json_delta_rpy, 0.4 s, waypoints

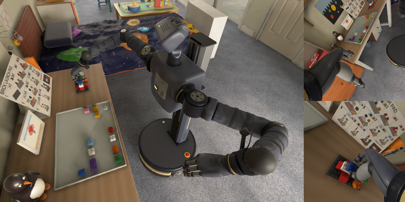R 507 -529 64, 1 -1 -100, 99 -12 1, 14, tips 16 27 124, 15 66 125, 7 46 63, -10 43 56, -22 42 51. L 221 472 283, 0 -1 -100, -71 70 -1, 96, tips 15 12 123, 21 -106 124, 4 -106 125, -13 -107 122, -28 -104 102. Base. Camera 499 571 902, -33 -58 -74, -88 48 2

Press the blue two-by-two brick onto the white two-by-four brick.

{"right": {"position": {"x": -0.9, "y": -0.7, "z": -0.5}, "rotation": {"roll": 0.1, "pitch": 0.7, "yaw": 0.0}, "grip": 0.19, "thumb": {"thumb_x": -0.1, "thumb_y": -3.2, "thumb_z": 0.2}, "index": {"index_x": -0.6, "index_y": 3.5, "index_z": 0.2}, "middle": {"middle_x": 0.0, "middle_y": 0.1, "middle_z": 0.0}, "ring": {"ring_x": -0.3, "ring_y": -0.5, "ring_z": 0.5}, "little": {"little_x": 0.4, "little_y": 0.0, "little_z": 0.0}}, "left": {"position": {"x": 1.8, "y": -1.6, "z": 0.7}, "rotation": {"roll": 0.1, "pitch": 0.1, "yaw": 0.0}}}
